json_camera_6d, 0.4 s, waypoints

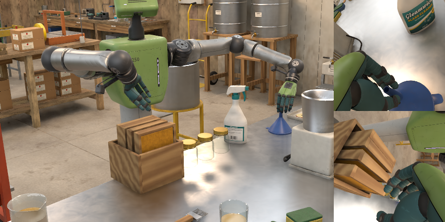R -75 -14 1571, 60 72 34, -36 -14 92, 33, tips 15 23 124, 21 71 126, 4 71 126, -12 72 122, -28 74 109. L 544 -9 2200, -9 93 35, 46 -27 85, 10, tips 15 -32 125, 22 -56 127, 4 -58 126, -12 -54 122, -28 -58 109. Camera 1626, -4 -95 -30
{"right": {"position": [-0.075, -0.014, 1.571], "rotation": [-0.715, 0.677, -0.177, -0.360, -0.138, 0.923], "gripper": 0.033, "thumb": [0.015, 0.023, 0.124], "index": [0.021, 0.071, 0.126], "middle": [0.004, 0.071, 0.126], "ring": [-0.012, 0.072, 0.122], "little": [-0.028, 0.074, 0.109]}, "left": {"position": [0.544, -0.009, 2.200], "rotation": [-0.884, -0.236, 0.404, 0.459, -0.270, 0.846], "gripper": 0.010, "thumb": [0.015, -0.032, 0.125], "index": [0.022, -0.056, 0.127], "middle": [0.004, -0.058, 0.126], "ring": [-0.012, -0.054, 0.122], "little": [-0.028, -0.058, 0.109]}}

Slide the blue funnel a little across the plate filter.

{"right": {"position": [-0.075, -0.014, 1.571], "rotation": [-0.715, 0.677, -0.177, -0.360, -0.138, 0.923], "gripper": 0.033, "thumb": [0.015, 0.022, 0.124], "index": [0.020, 0.071, 0.126], "middle": [0.004, 0.071, 0.126], "ring": [-0.012, 0.072, 0.122], "little": [-0.028, 0.074, 0.109]}, "left": {"position": [0.544, -0.008, 2.201], "rotation": [-0.884, -0.236, 0.404, 0.459, -0.271, 0.846], "gripper": 0.000, "thumb": [0.016, -0.047, 0.120], "index": [0.020, -0.048, 0.123], "middle": [0.004, -0.055, 0.124], "ring": [-0.012, -0.051, 0.121], "little": [-0.028, -0.052, 0.109]}}
